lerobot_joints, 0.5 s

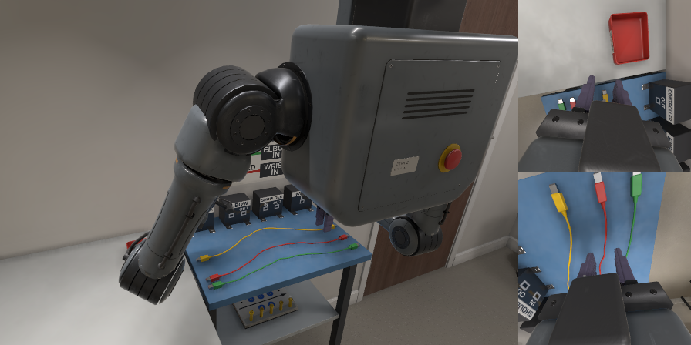R joints -3 -1 3 100 -5 -97 91, 415 -256 79, 0 0 -100, -100 0 0, 36. L joints 10 25 -35 104 -5 -97 111, 463 235 133, 25 37 -90, 93 -33 13, 36. Torso joints 672. Base. Camera -387 420 723, 82 -41 -40, -43 -90 5
{"right_j1.pos": -2.9, "right_j2.pos": -1.0, "right_j3.pos": 3.3, "right_j4.pos": 99.9, "right_j5.pos": -4.8, "right_j6.pos": -97.1, "right_j7.pos": 91.2, "right_grip.pos": 39, "left_j1.pos": 9.7, "left_j2.pos": 24.7, "left_j3.pos": -34.6, "left_j4.pos": 103.7, "left_j5.pos": -5.2, "left_j6.pos": -97.4, "left_j7.pos": 111.2, "left_grip.pos": 38, "t1.pos": 672.0, "forward.pos": 0.0, "left.pos": 0.0, "turn_left.pos": 0.0}

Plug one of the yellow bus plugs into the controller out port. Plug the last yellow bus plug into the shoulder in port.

{"right_j1.pos": -3.0, "right_j2.pos": -0.9, "right_j3.pos": 3.2, "right_j4.pos": 100.0, "right_j5.pos": -4.8, "right_j6.pos": -97.0, "right_j7.pos": 91.4, "right_grip.pos": 39, "left_j1.pos": -2.3, "left_j2.pos": 4.9, "left_j3.pos": -4.9, "left_j4.pos": 100.8, "left_j5.pos": -1.1, "left_j6.pos": -97.2, "left_j7.pos": 93.3, "left_grip.pos": 38, "t1.pos": 672.2, "forward.pos": 0.0, "left.pos": 0.0, "turn_left.pos": 0.0}
